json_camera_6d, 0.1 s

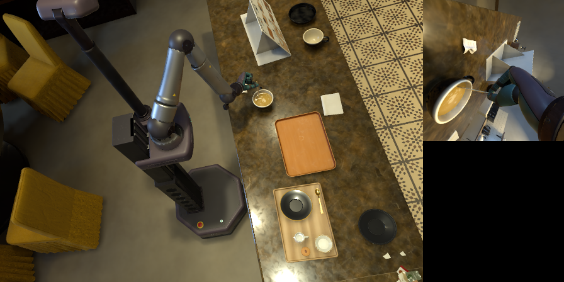R 226 -291 1658, 91 -2 42, -29 -76 59, 0, tips 15 38 125, 17 51 125, 6 45 65, -10 42 57, -22 41 52. Base. Camera 1532, -21 -41 -89
{"arm": {"position": [0.226, -0.291, 1.658], "rotation": [-0.303, 0.651, 0.696, -0.285, -0.759, 0.585], "gripper": 0.000, "thumb": [0.015, 0.038, 0.125], "index": [0.017, 0.051, 0.125], "middle": [0.006, 0.045, 0.065], "ring": [-0.010, 0.042, 0.057], "little": [-0.022, 0.041, 0.052]}, "base": [0.000, 0.000, 0.000]}

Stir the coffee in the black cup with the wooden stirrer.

{"arm": {"position": [0.269, -0.299, 1.651], "rotation": [-0.305, 0.651, 0.695, -0.286, -0.759, 0.585], "gripper": 0.000, "thumb": [0.016, 0.046, 0.122], "index": [0.018, 0.043, 0.123], "middle": [0.006, 0.045, 0.065], "ring": [-0.010, 0.042, 0.058], "little": [-0.021, 0.041, 0.053]}, "base": [0.000, 0.000, 0.000]}
